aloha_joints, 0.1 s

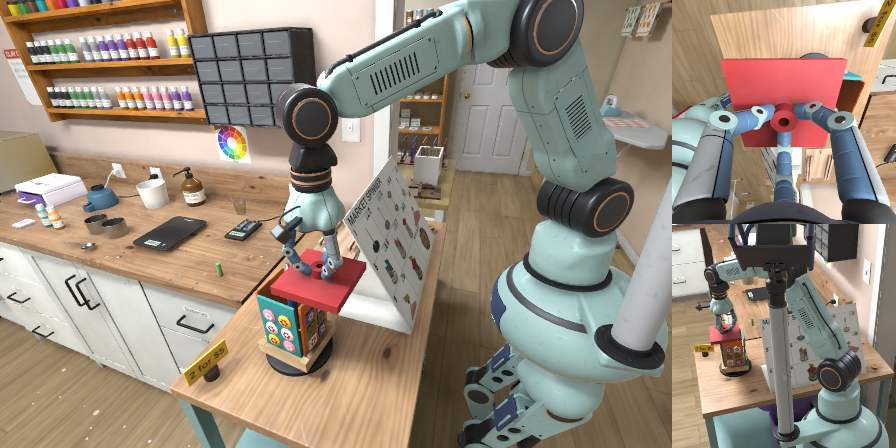R joints -37 26 81 -3 70 73, 435 328 275, -1 0 -100, 82 -58 -1, 24, tips 0 -20 146, 17 10 146, -17 10 146. Torso joints 315. Base. Camera 239 721 603, 33 -81 -49, -93 -35 -5
[-0.653, 0.445, 1.419, -0.045, 1.215, 1.281, 0.17, 0.000, -0.020, 0.146, 0.017, 0.010, 0.146, -0.017, 0.010, 0.146, 0.315, 0.000, 0.000, 0.000]

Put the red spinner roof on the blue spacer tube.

[-0.586, 0.510, 1.259, -0.048, 1.305, 1.237, 0.06, 0.000, -0.005, 0.139, -0.002, -0.002, 0.134, 0.002, -0.002, 0.134, 0.315, 0.000, 0.000, 0.000]
